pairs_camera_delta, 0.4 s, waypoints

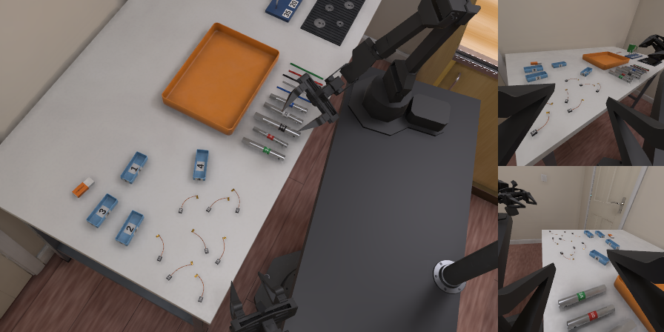R 117 -125 1256, -77 63 -12, -62 -78 -11, 66. L -5 263 1061, -42 -69 59, 90 -23 37, 66. Camera 1226, 8 -43 -90

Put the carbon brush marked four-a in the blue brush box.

R: position x=+0 y=+0 z=+1 rotation rx=+0.1 ry=+0.1 rz=-0.1 | L: position x=-1 y=-1 z=+2 rotation rx=-1.1 ry=-0.7 rz=+0.2 grip=-40
